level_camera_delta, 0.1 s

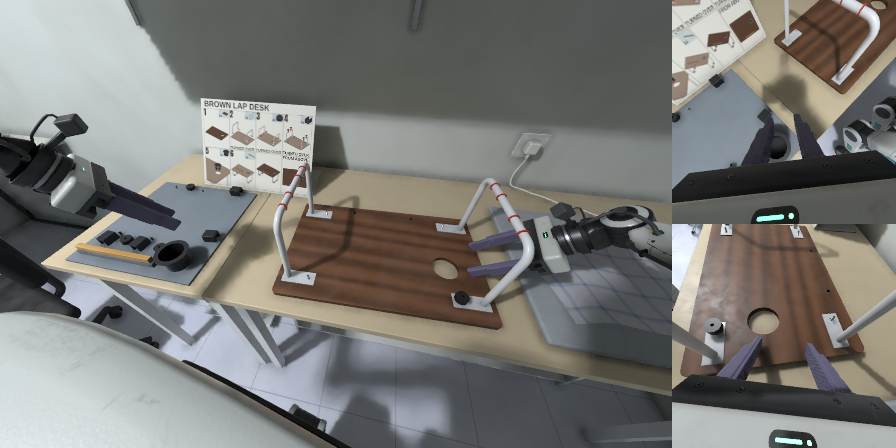R 363 474 354, -61 74 28, 42 0 91, 80. L -364 334 357, 41 85 33, 67 -3 -74, 37. Base. Head 22 45. Camera 502, 0 70 71, 100 0 0

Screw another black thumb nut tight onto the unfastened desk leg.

R500508499499500499501 L451527517500487503500 E500500
